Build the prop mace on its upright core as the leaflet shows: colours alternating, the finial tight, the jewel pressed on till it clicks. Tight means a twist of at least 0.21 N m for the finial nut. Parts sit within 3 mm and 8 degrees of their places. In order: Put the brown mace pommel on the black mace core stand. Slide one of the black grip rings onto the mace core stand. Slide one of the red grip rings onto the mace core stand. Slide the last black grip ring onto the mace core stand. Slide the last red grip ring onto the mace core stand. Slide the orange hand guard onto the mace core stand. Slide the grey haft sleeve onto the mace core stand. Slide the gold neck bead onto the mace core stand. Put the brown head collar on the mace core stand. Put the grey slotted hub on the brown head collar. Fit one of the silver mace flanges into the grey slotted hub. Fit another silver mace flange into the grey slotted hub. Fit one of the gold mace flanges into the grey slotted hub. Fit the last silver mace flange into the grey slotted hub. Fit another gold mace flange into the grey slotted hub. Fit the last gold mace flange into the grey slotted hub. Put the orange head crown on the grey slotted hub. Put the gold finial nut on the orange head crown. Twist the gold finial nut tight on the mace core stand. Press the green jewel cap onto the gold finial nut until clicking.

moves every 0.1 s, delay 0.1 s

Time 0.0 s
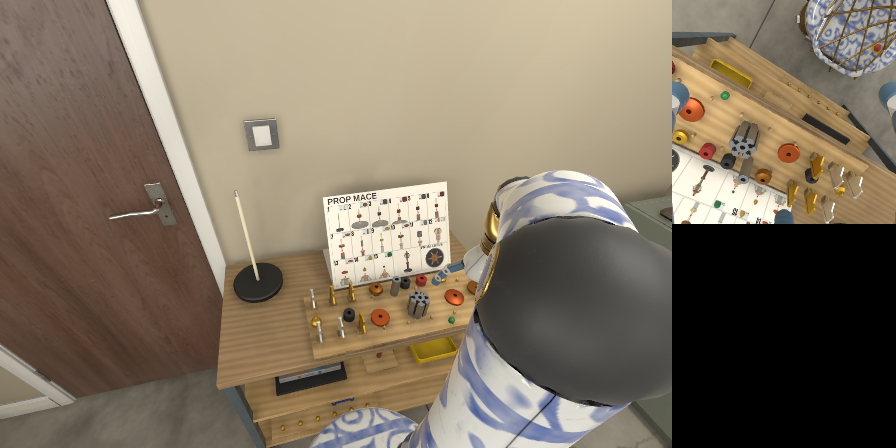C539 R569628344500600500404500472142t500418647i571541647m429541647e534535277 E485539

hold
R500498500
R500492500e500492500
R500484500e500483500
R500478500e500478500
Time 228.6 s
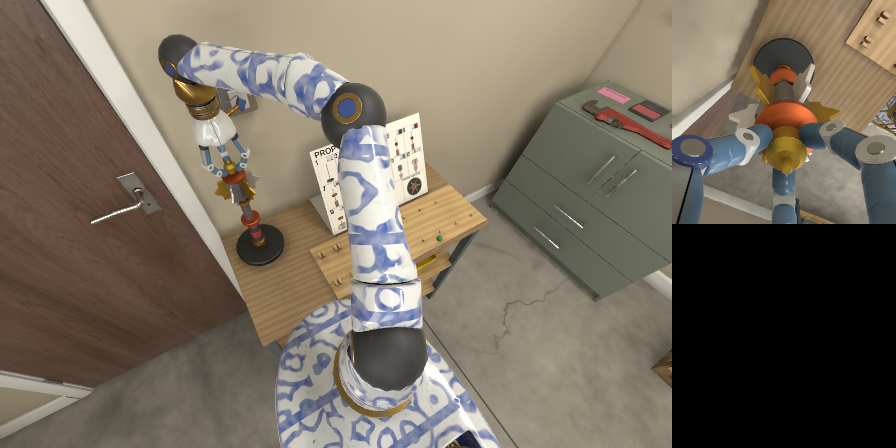C554 R434626383502600502549501413024t500482646i518511646m482510645e506567346 E471554

R499500500501545501500
R499500500502554501500m518489490
R500500500501554501500t500515493i479490489e496492493
R500500500501554501500
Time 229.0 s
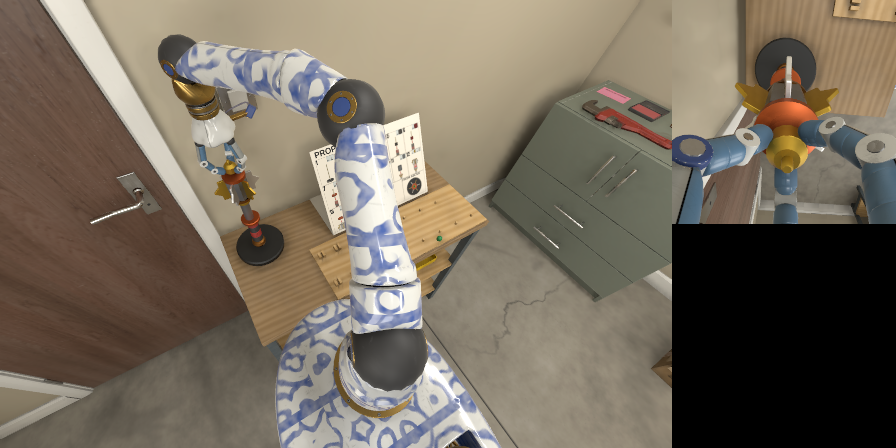C554 R434626383502600502498502400024t500482646i519509646m484511645e505564344 E471554

R499500500501554501500
R499500500502554501500i478492489m516488491
R499500500502554501500e496493493
R498500500501554501500
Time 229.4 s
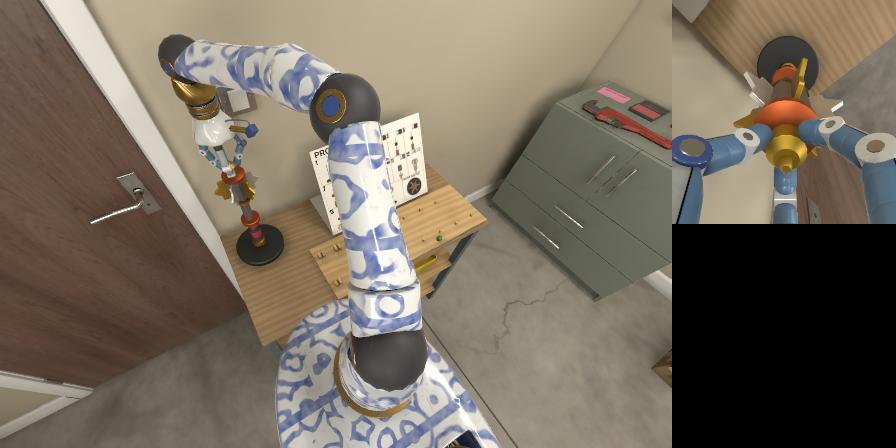C554 R434626383503600502426503432024t500481646i519509646m484511645e502560340 E471554

R498500500501554502500
R498500500502555502500
R498500500502554501500
R497500501502554501500e493496493
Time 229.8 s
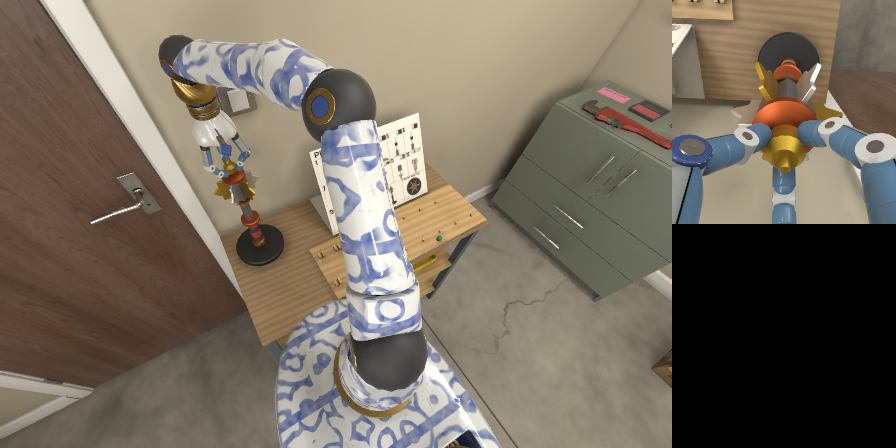C554 R434627383502600502400502506024t500481646i519509646m483510645e500557337 E471554

R497500501502554502500
R498500501502555502500t501517492i480494490
R498500501501554502500
R498500502501554501500
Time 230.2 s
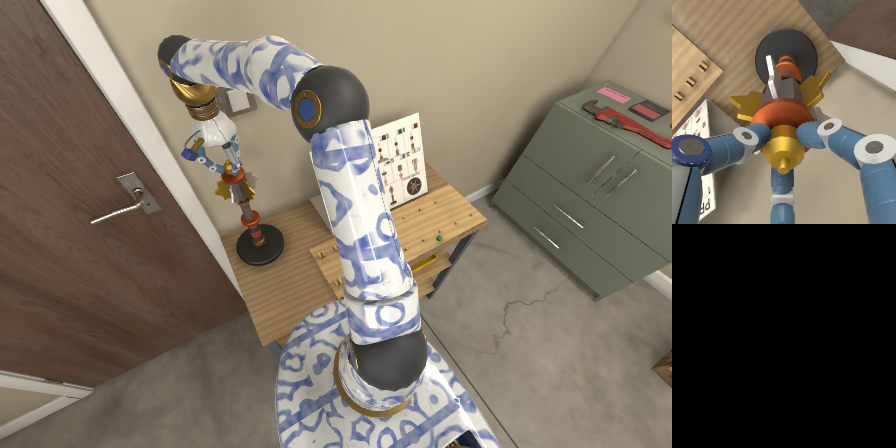C554 R434626383503600502436500577024t500480647i517509645m482509646e497555333 E471554

R498500502502554501500
R498500502502555501500e494497494
R498500502502555502500i483492491m520491489
R499500502502555502500
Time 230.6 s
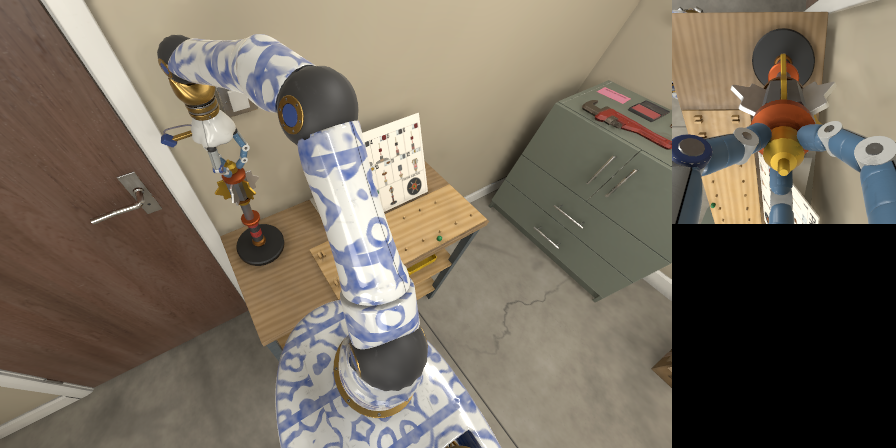C554 R434627383503600502511498599024t500481646i516511645m480509646e494553330 E471554

R499500501502554501500
R499500501502554501500i484490491
R499500501502554501500
R499500501502554501500e495499495
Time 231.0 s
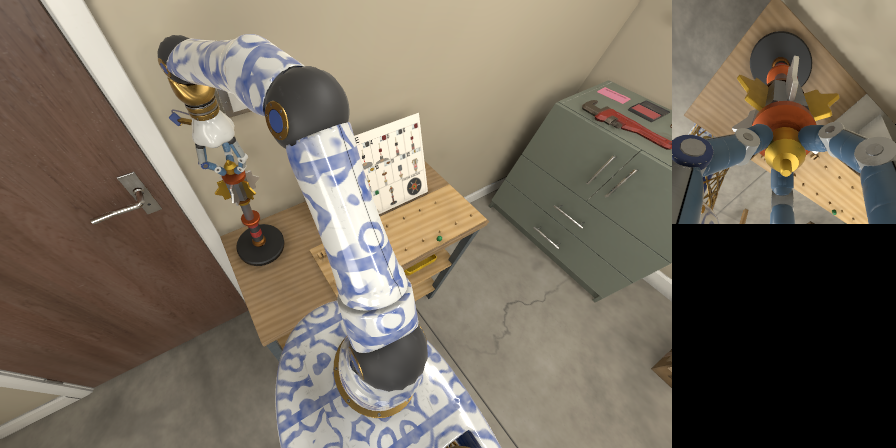C554 R434627383502600502580497560024t500482646i516512646m480510646e491552327 E471554

R499500501502554501500i483489490
R500500501501554501500
R499500501501551501500
R499500500501531501500
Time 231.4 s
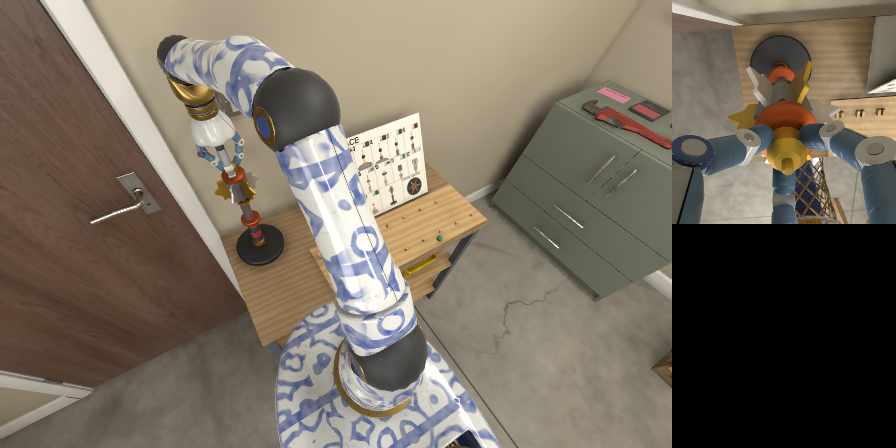C554 R434627383502600502599498483024t500482646i517511646m481511646e489551324 E471554

R500500500501511500500t500514493i481488489m519488489
hold
Rt500509495i485493493m512491493
R500500500500500500500t500507497i489495495m509493495
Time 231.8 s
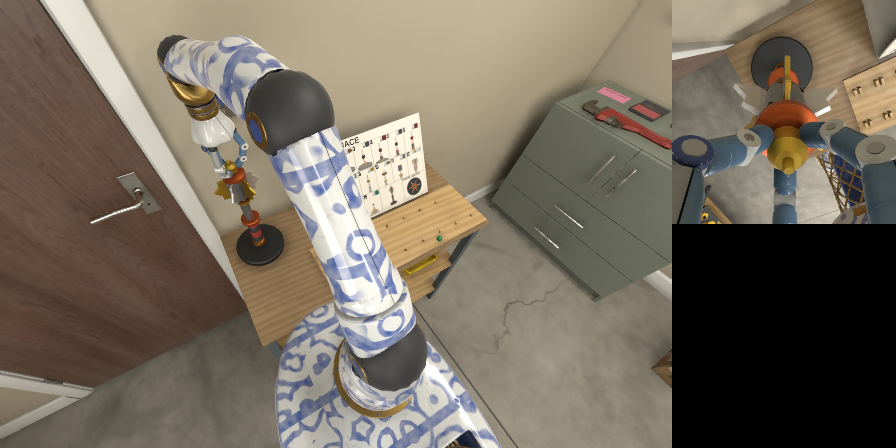C554 R434627383502600502590499456024t500483646i518511646m482511646e488551323 E471554

R499500500500501500500t500503499i496498499m503498499
Rt500501500i501500500m500501500
R500500500500499500500t500499500i501500500m499500500
R500500500500493500500t500498500i501500500m499500500
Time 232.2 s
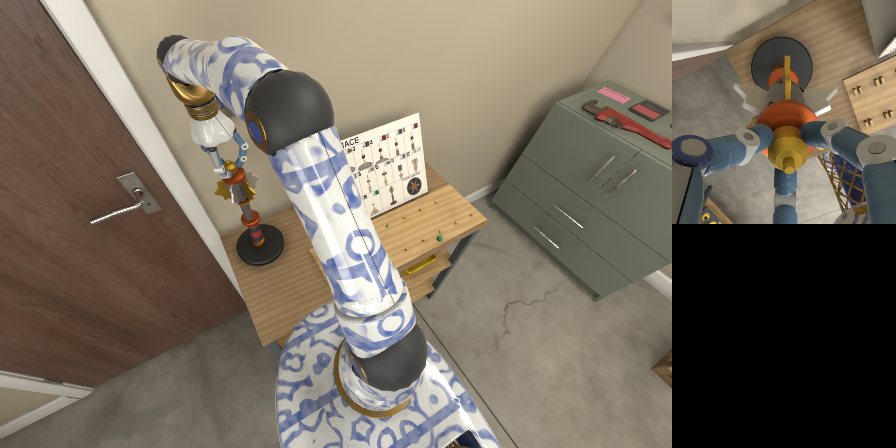C554 R434627383503600502590499456026t500482646i520512647m481512646e487551323 E471554

R500500500500475500500t500497500i501500500m498500500
R500500500499456499500t500494500i504502500m496502500
R500500500499445499500t500494500m495502500
R501500501499443499500i502501499m497501500e509502509
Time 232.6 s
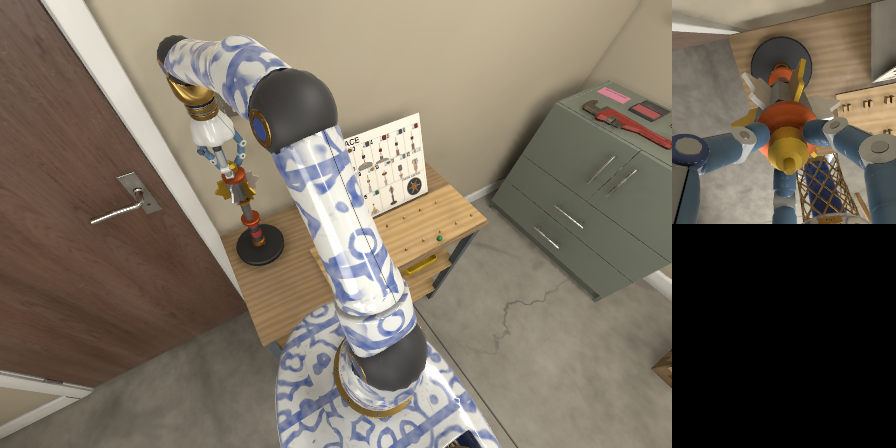C554 R434627383502600502599498490032t500478646i522513647m479513646e489551324 E471554

R501499500499443499500t500498500m499500500
R500499500498442498500t500499500
R500500500498442498500
R500500500499443499500
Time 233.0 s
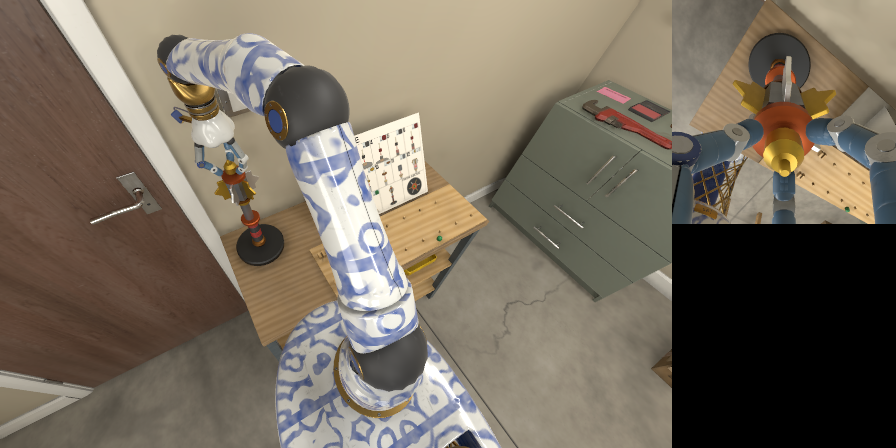C554 R434626383503600502572496569038t500474646i523514646m476514646e492552327 E471554

R501500500499443499500e510503509
R500500500498442499500
R500500501498442499500
R500500500499443499500
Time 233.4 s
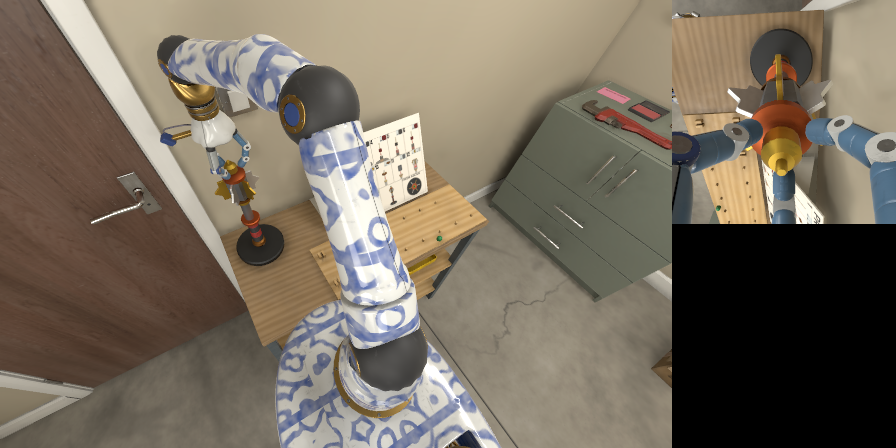C554 R434627383502600502494498600038t500473646i523514646m476514646e495553331 E471554

R500500499499442498500
R500500500499442498500e508507511
R500500501498442499500
R501500500498443499500
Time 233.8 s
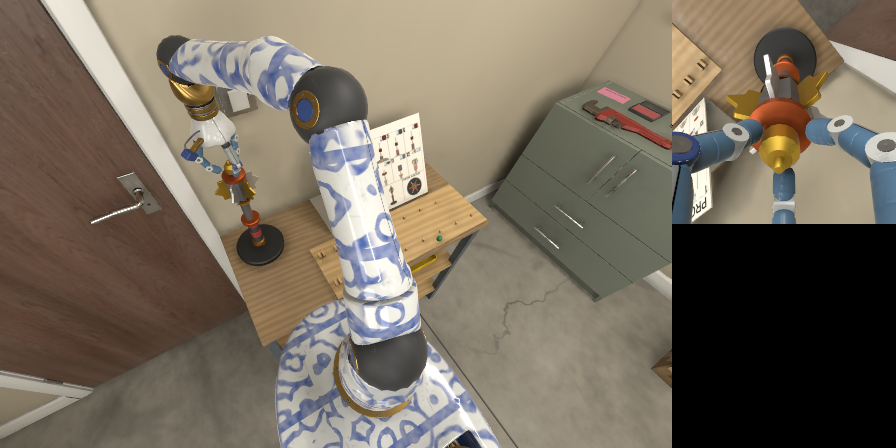C554 R434627383503600503421500561038t500473646i523514646m476514646e499555334 E471554

R500500499499442499500
R500500500499442498500
R500500500499443498500e506510510
R500500500498443499500
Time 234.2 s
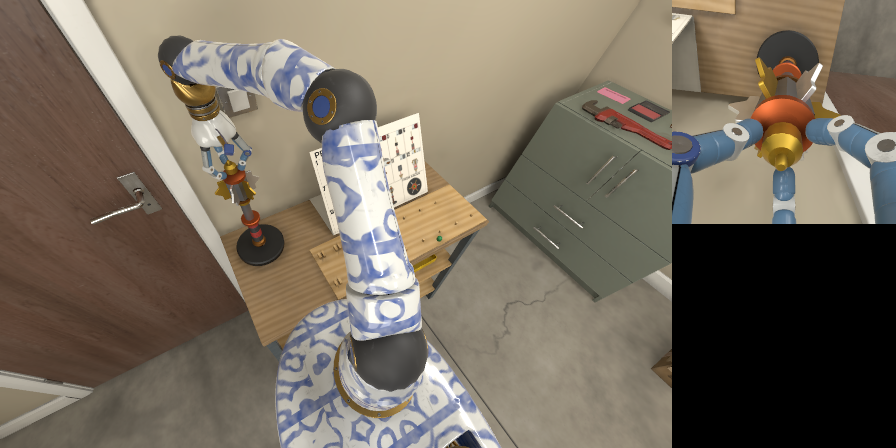C554 R434627383502600502402503479038t500473646i523514646m476514646e501558338 E471554

R501500500498442499500
R501500500499442499500
R500500500499441498500
R500500500499442499500e505511510
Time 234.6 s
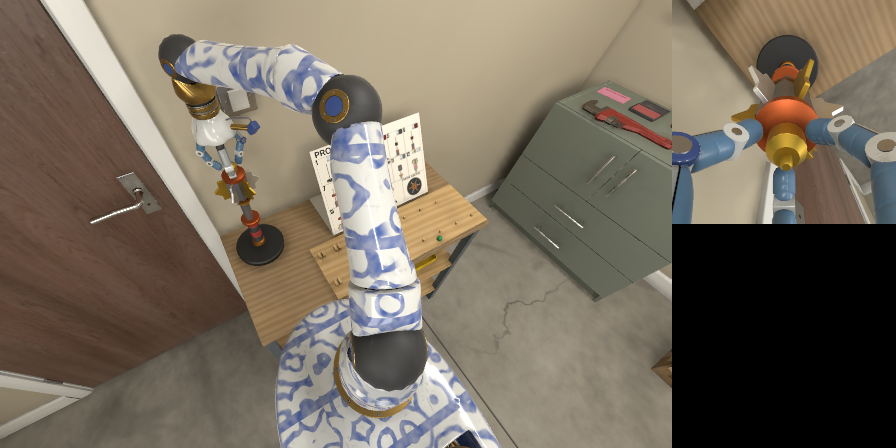C554 R434626383502600502452503412038t500473646i523514646m476514646e504562342 E471554

R500501500499442499500
R501500500499442499500
R500500500499443498500
R500500500499447499500e503511509
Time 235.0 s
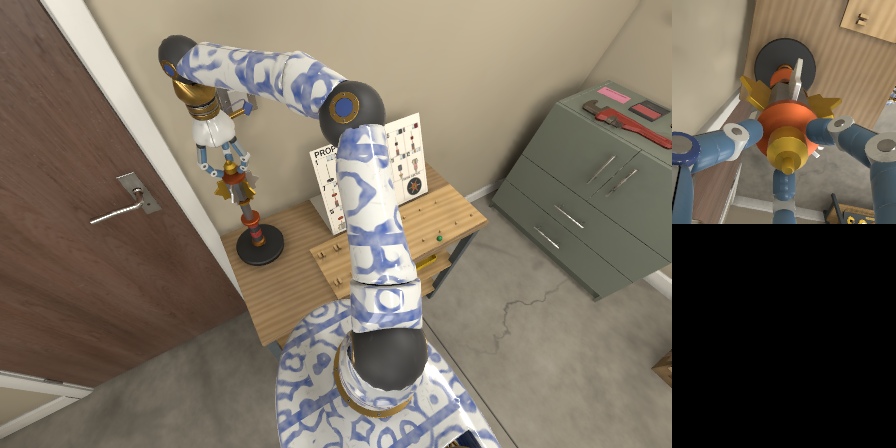C554 R434626383502600502536501407038t500473646i523514646m476514646e506566345 E471554

R500500500499466499500
R501500500499487500500
hold
hold
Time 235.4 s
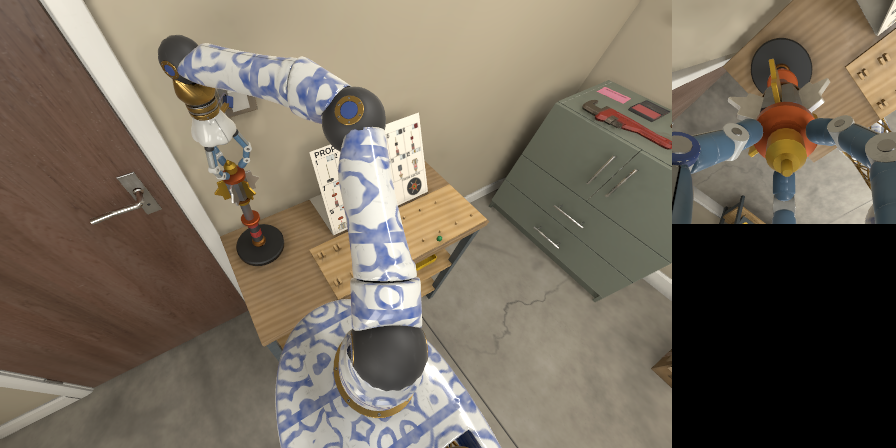C554 R434627383502600502578499437038t500473646i523514646m476514646e507569348 E471554

R501498499499502501500t500502500i499499500m501499500
R501497498498506502500t500504500i497498500m503498500
R501498498499523502500t500504500
R500499499500541501500t500504500i497498500m503498500
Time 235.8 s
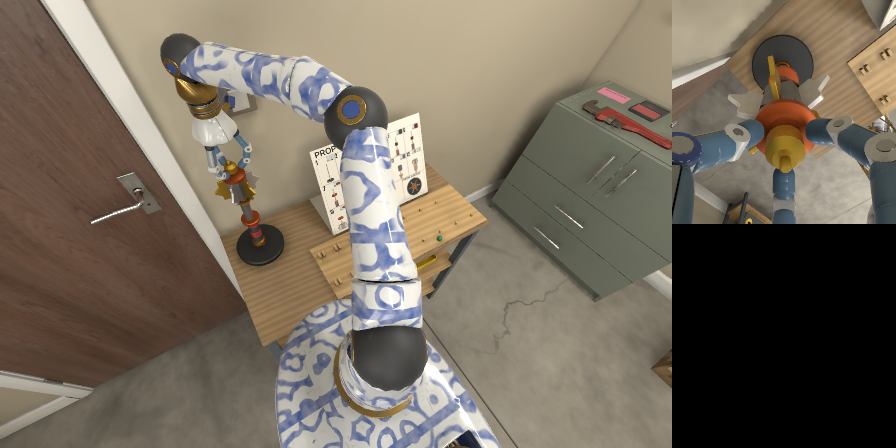C554 R434626382501600500575500434036t500475646i523513646m477513646e507569348 E471554

R499499500500550500500t500504500i497498500m503498500
R500499500500554500500t500499500i497498500m503498500
R501500500500555500500t500499500i501501501m503498501e497492493
R500499499500554500500m504498500
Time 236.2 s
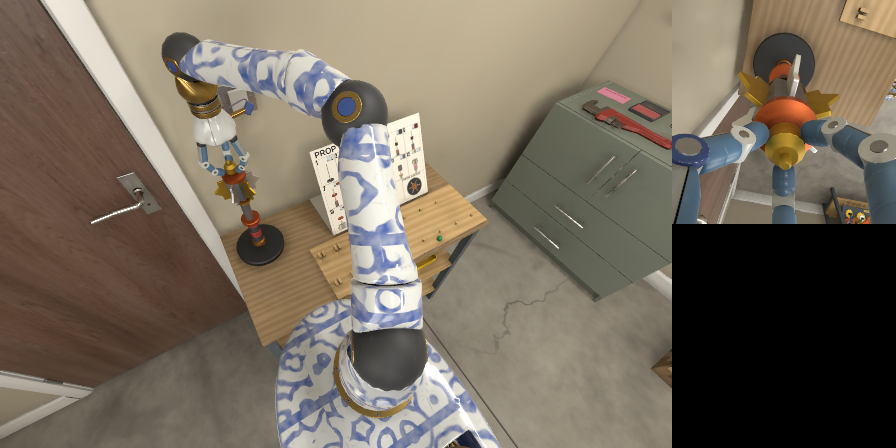C554 R434626382500600500516500401029t500478647i520511646m481511646e507565344 E471554

R499499500500554500500t500504499i497499499m503499499
R500500500500554500500t500510496i488494494m510494494
R501500500500554500500t500516493i481489490m516490490e496492493
R500499500500554500500t500517492i481489489m517488489
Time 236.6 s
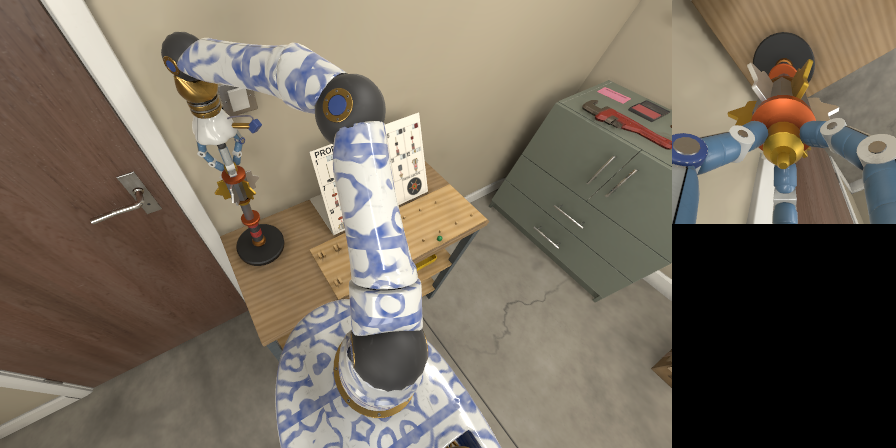C554 R434626382500600500439500421026t500478646i519511646m483511646e504561341 E471554

R500499499500554500500t500516493i483489491
R500499499500554500500
R500498499500554500500i483490491e495494493
R500498499500554500500
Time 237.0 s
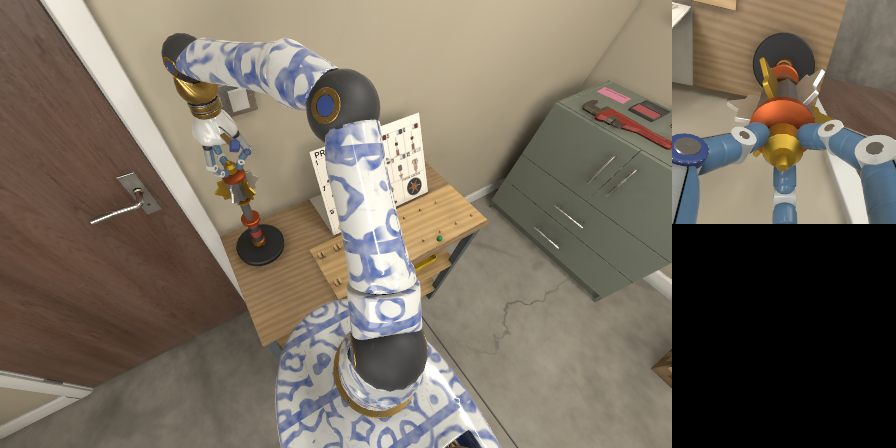C554 R434626382500600500401500489024t500479646i517510645m484510645e502557337 E471554

R500499499500555500500
R500499499500555500500
R500498499500554500500
R499499499501553500500
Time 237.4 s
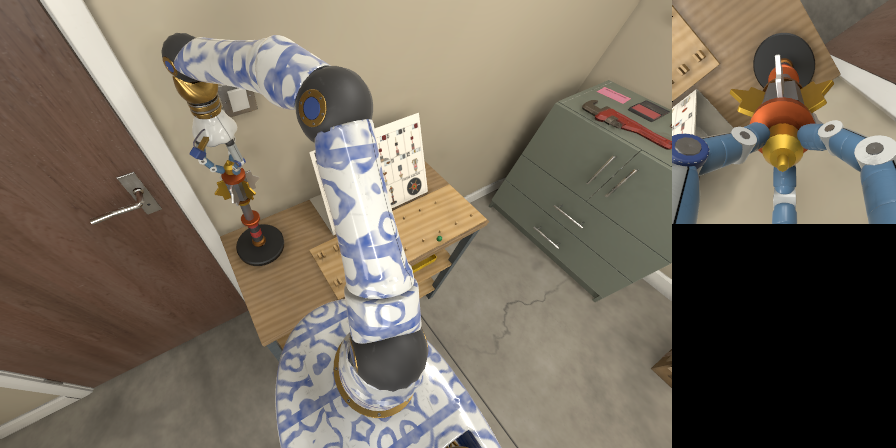C554 R434626382501600500424501565024t500479646i517510645m483510646e499555334 E471554

R499499498501554500500e495495492
R499498498500554501500
R499499499500555501500i484489491m517487490
R499499499500554500500
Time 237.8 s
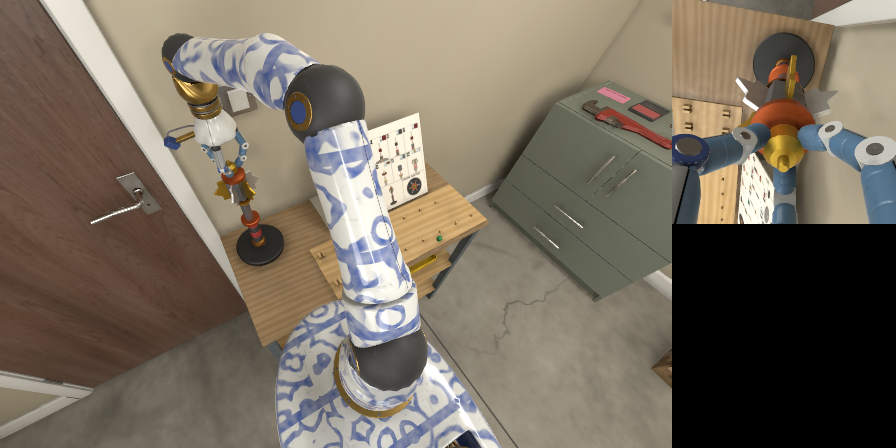C554 R434626382500600500494500600024t500480646i516511645m483511646e496553330 E471554

R499498498500553500500
R499499499500554500500
R498499498500555500500
R498499498501555500500e495498494
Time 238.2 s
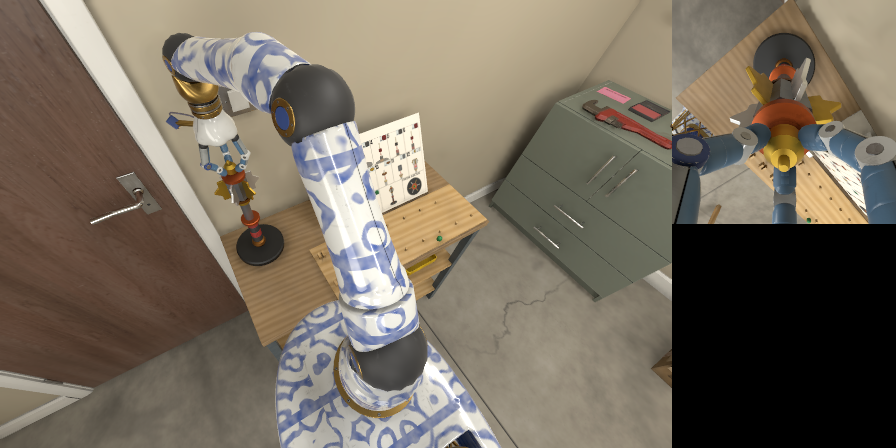C554 R435626382500600500568500574024t500480646i516511646m483511646e493552327 E471554

R498499499501553500500
R498499499500554500500i484487490m517486489
R498499499500554500500
R498499499500551500500
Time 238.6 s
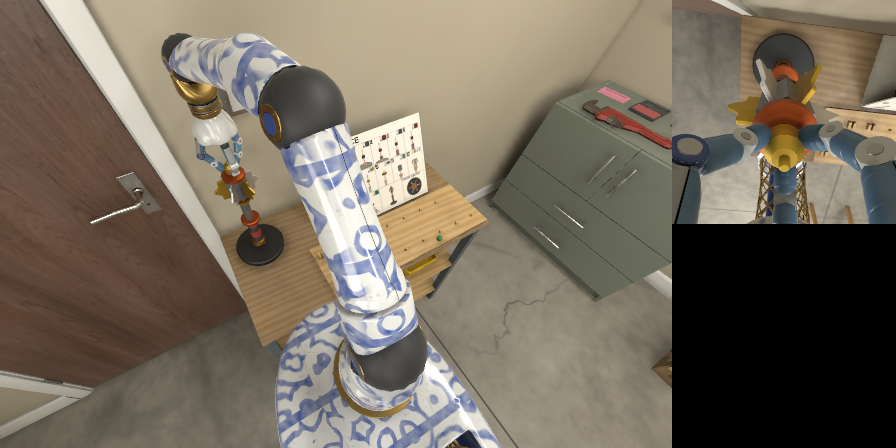C554 R434626382501600500600499502024t500480646i517511646m483511646e490551325 E471554

R498499499500532501500
R498499499500511501500
hold
R498499499500500500500
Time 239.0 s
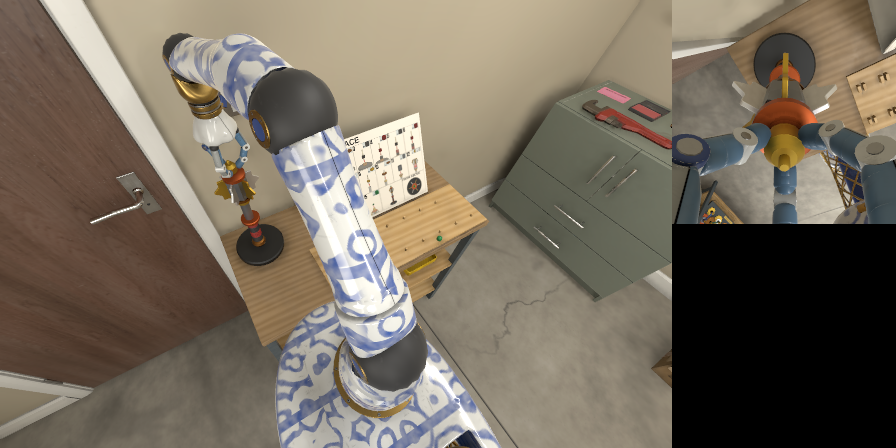C554 R435626382500600500589500454024t500480646i517511646m483511646e488550323 E471554

hold
Ri482489490m516486490
R500500500500500500500
hold
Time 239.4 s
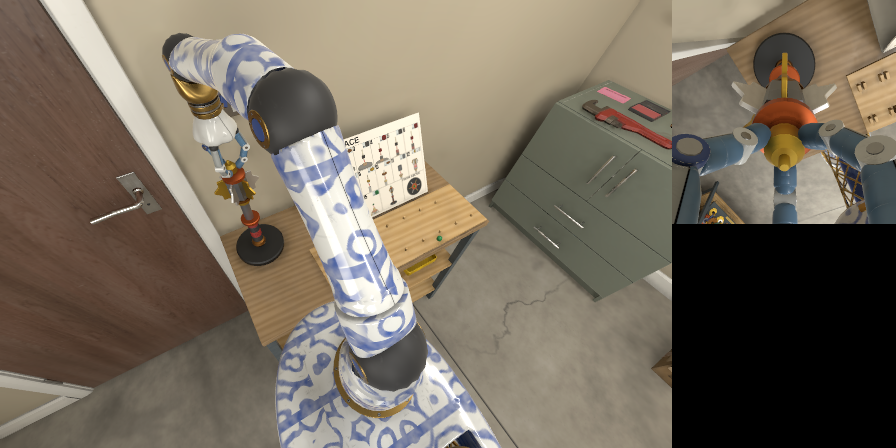C554 R435626382500600500589500454024t500480646i517511646m483511646e488550323 E471554

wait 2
R498499499500500500500t499513494i485490492m514488492
Rt500505498i494496497m506495497
R498499499500498500500t500499500i500500501m499500500
R498499499500493500500t500499500i501500500m499500500
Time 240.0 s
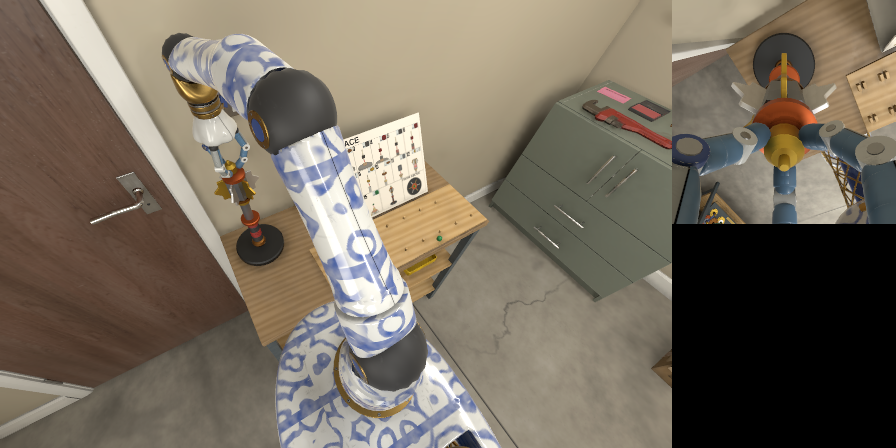C554 R435626382500600500588500453025t500480646i518512646m483511646e488550323 E471554

R499499499500474500500t500498500i501500500m498500500
R499500500500455500500t500498500i501500499m498501500
R500500500500445500500t500496500i502500499m497502500
R500500500500442500500
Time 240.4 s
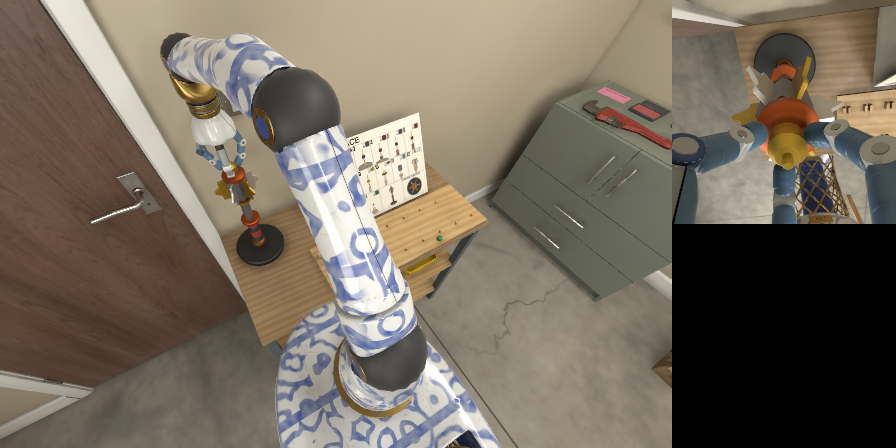C554 R434626382500600500600500498031t500477646i520514647m480512646e489551324 E471554

R501500500500442500500
R501500500500441500500e510503509
R501500500500441500500t500499500i501500500m499500500
R500500501500442500500m498500500
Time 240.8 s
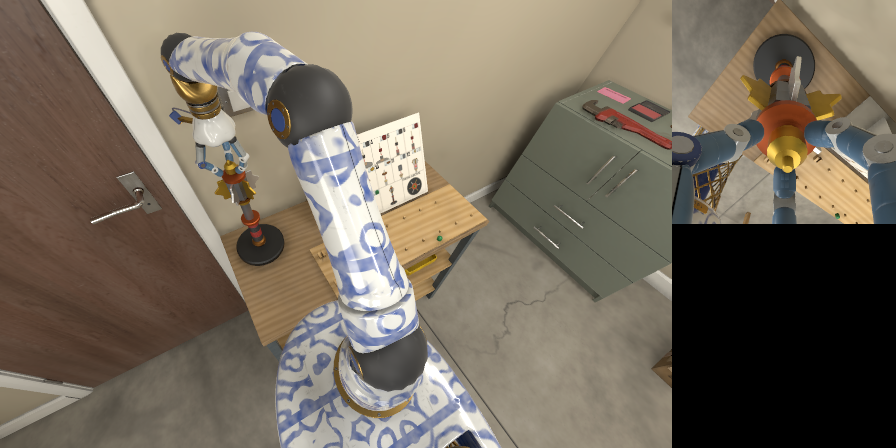C554 R434626382500600500566499575035t500474646i521514646m479513646e493551326 E471554

R500499500500442500500i502500500
R500499500500443500500t500499500
R501500500500442500500
R500500500500441499500e508506511
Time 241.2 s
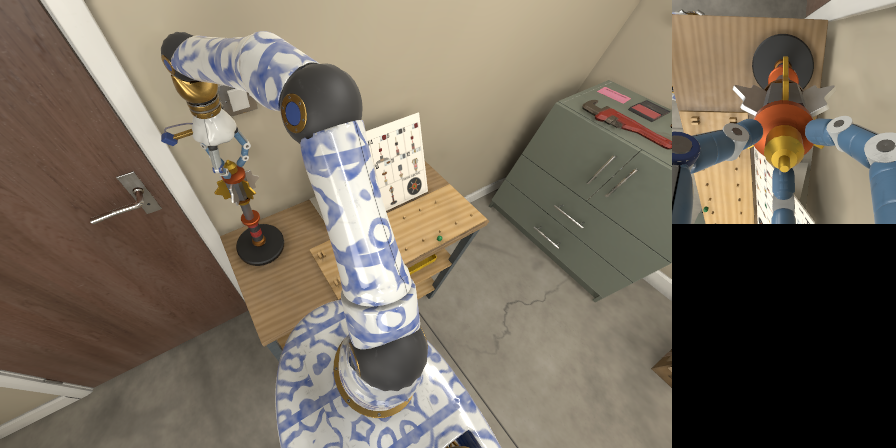C554 R434626382500600501486499599037t500473646i523514646m477513646e496552329 E471554

R500500500500442499500
R500500500499442500500
R500500500499442500500
R501500500500443500500
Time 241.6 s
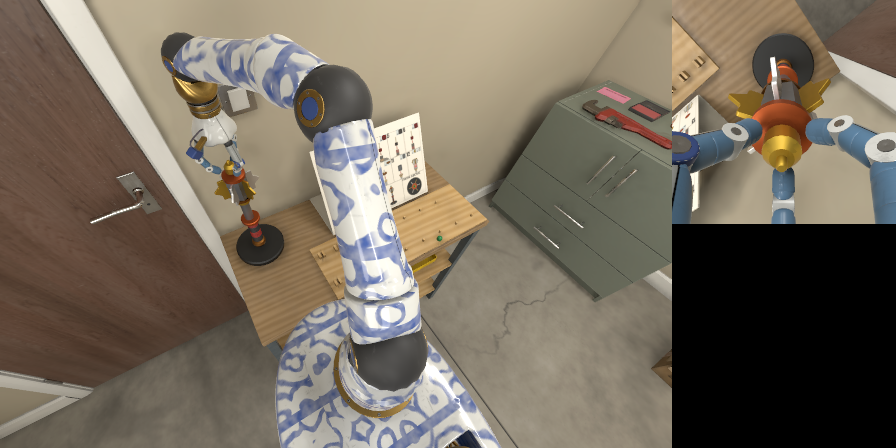C554 R434626382500600500415500553038t500473646i523514646m477513646e499555334 E471554

R501500500500443500500e508507510
R500500500500443500500
R500500501500442500500
R500500500500442500500
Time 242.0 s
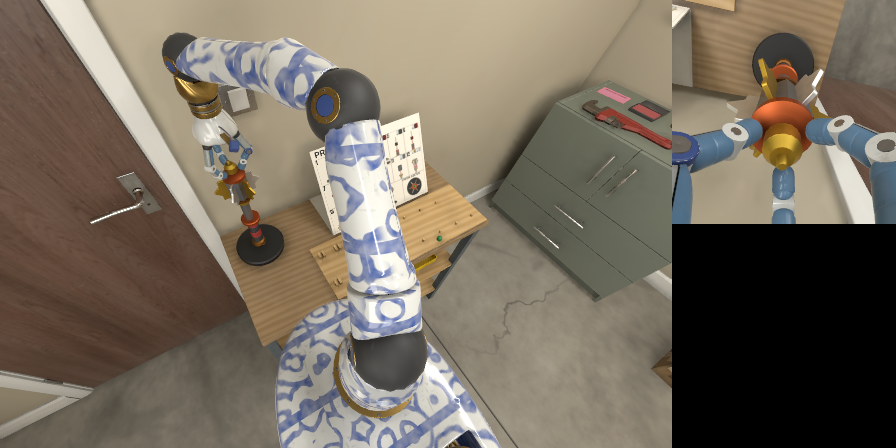C554 R434626382500600500404500470038t500473646i523514646m477513646e502558337 E471554

R500500500500441500500e507510510
R500500500500442500500
R501500500500442500500
R501500499500443500500e506510509
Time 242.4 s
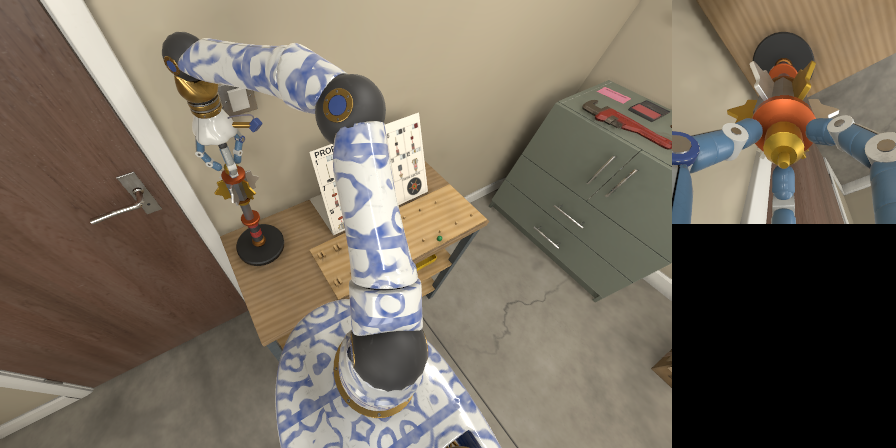C554 R434626382500600500461500408038t500473646i523514646m477513646e505561342 E471554

R500500500501442500500
R500501500500442500500
R500500500500442500500
R500500500500446500500e504511509
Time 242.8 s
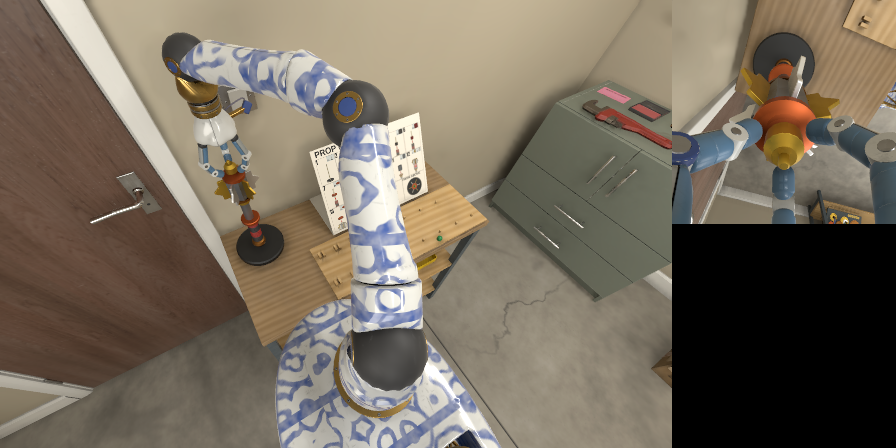C554 R434626382500600500545500411038t500473646i523514646m477513646e507565345 E471554

R500500500500466500500
hold
hold
hold
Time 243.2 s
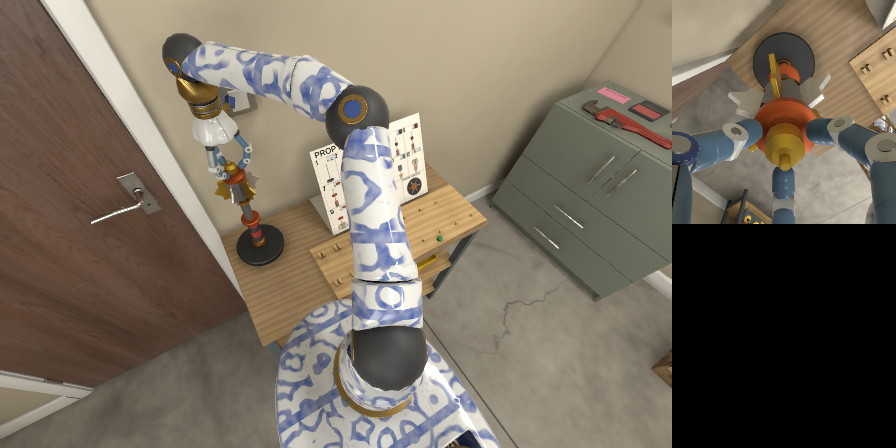C554 R434626382500600500577500436038t500473646i523514646m477513646e508569348 E471554

R501500500500501500500t500502500i499499500m502500500
R501499500500505500500t500504500i497498500m504498500
R500499500500523500500
R500500500500542500500t500504500i497498500m503498500
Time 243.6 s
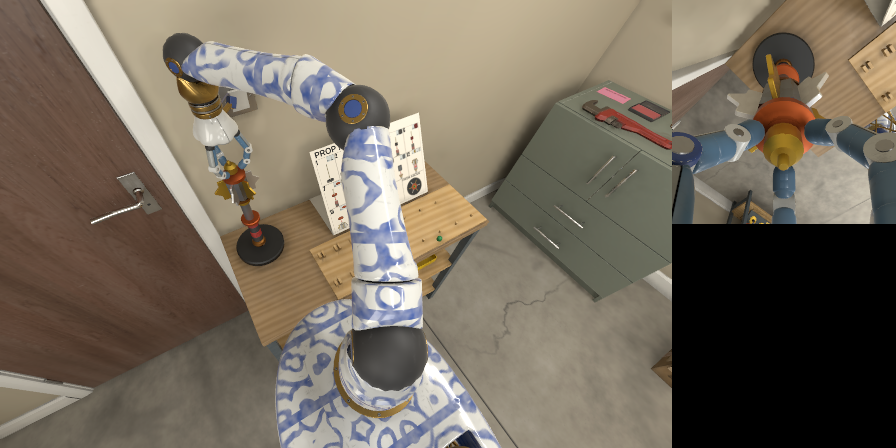C554 R434626382500600500572500431033t500476646i522512646m479512646e508568347 E471554

R500500499500551500500t500504500i497498500m504498500
R500499500500554500500t500504500i497498500e497492493
R500499500500554500500t500499500i497498500m504498500
R500500500500554500500t500503499i497499499m503498499
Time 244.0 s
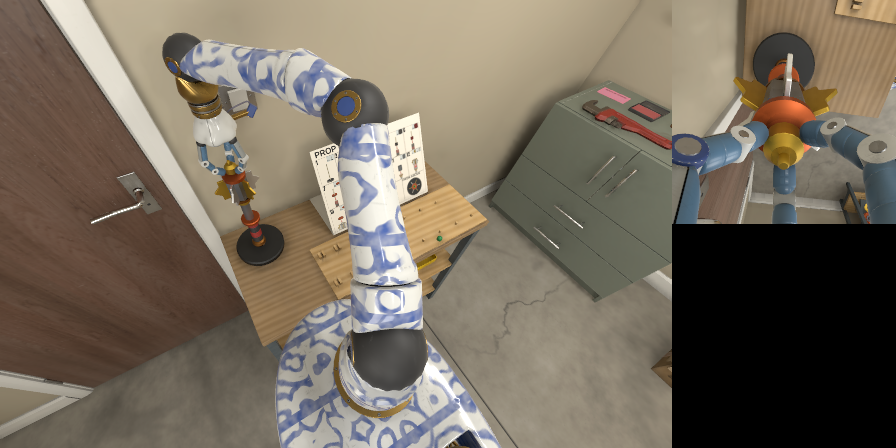C554 R434626382500600500505500400027t500478647i520511646m482511647e507564344 E471554

R500500499500554500500t500509496i490495495m510493495
R500500500500554500500t500516493i483492491m516489490e495493493
R500499500500555500500t500517492i481491490m518487489
R500499500500554500500
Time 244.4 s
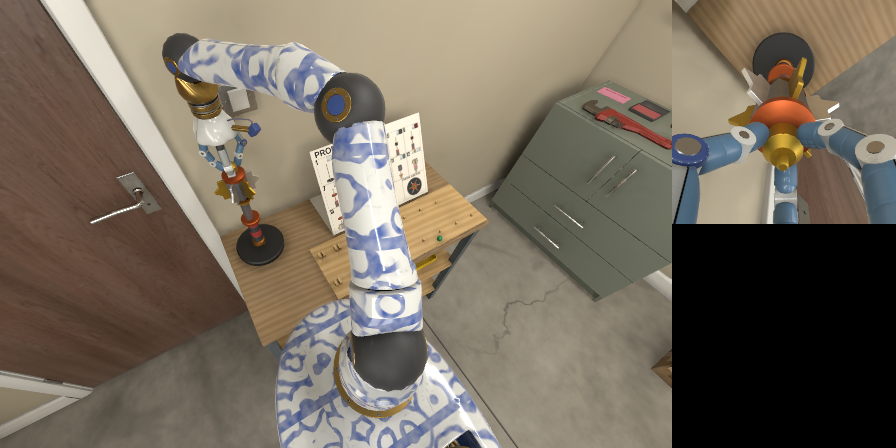C554 R434626382500600500431500428024t500479646i518509645m484511646e504561341 E471554

R500499499500554500500
R500499500500554500500i483491491m517486489
R500499499500554500500e495494493
R500498499500554500500
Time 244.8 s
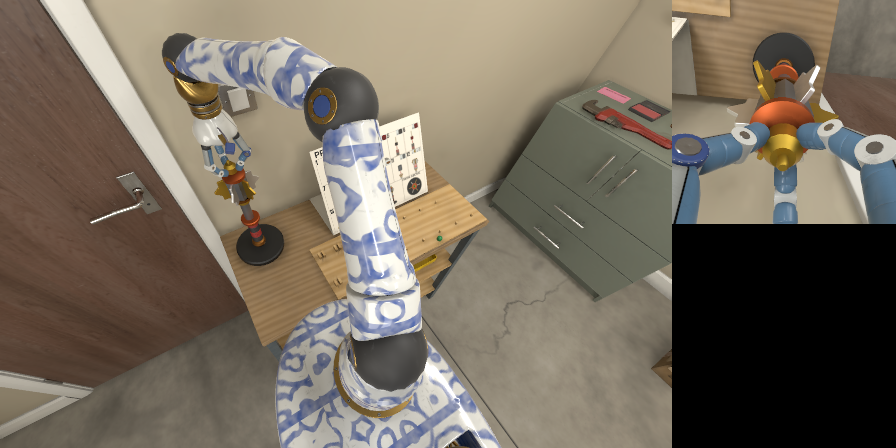C554 R434626382500600500400500500024t500479646i517509645m484511646e502557337 E471554

R500499499500554500500
R500499499500554500500
R500498499500554500500
R500498499500555500500
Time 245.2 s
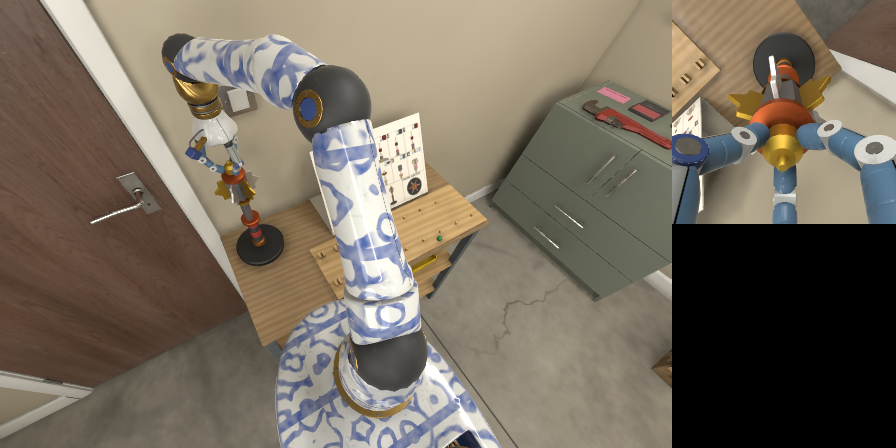C554 R434626382501600500431500572024t500479646i517510645m484511646e499555333 E471554

R500499499500554501500e495496493
R499499498501554501500
R499498498500555500500
R499499498500554500500
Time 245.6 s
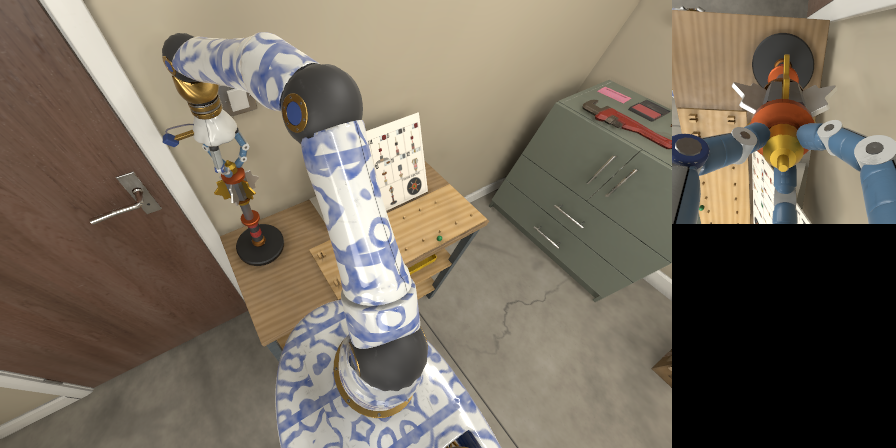C554 R434626382500600500505500600024t500480646i517510645m483511646e496553330 E471554

R499499499500553500500i484490491m517485489
R499498499500554500500e495497495
R499498498500555500500
R499499498500554500500
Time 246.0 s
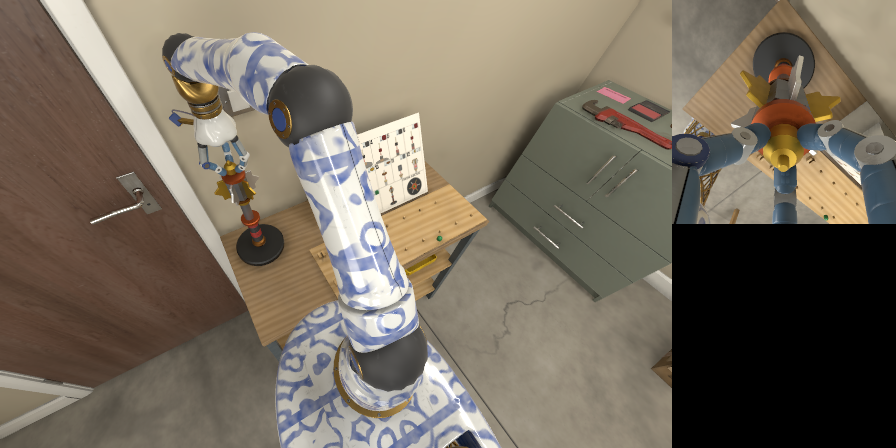C554 R435627382501600500575500566024t500480646i517510645m483511646e493552327 E471554

R498499498501554500500
R498498499501554500500m517484488
R498499499500555501500
R498499499500550501500
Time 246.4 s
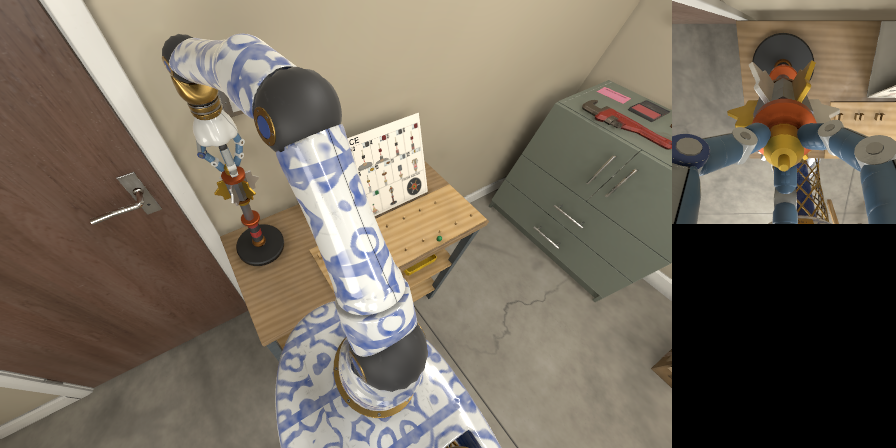C554 R435627382501600500599499490024t500480646i517510646m483511646e489551324 E471554

R498498499500531500500
R498498499500511500500
hold
hold
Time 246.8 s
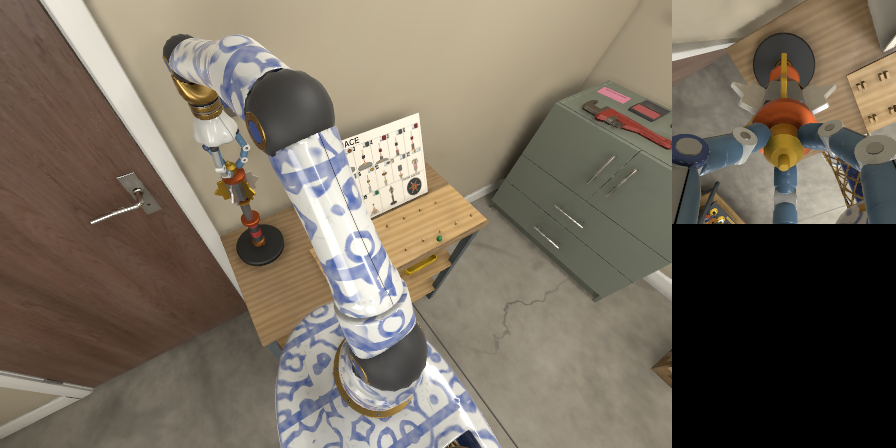C554 R435627382500600500588500453024t500480646i517510646m484511646e488550322 E471554

R500500500500500500500
hold
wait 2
R500500500500500500500i484489490m516483488
hold
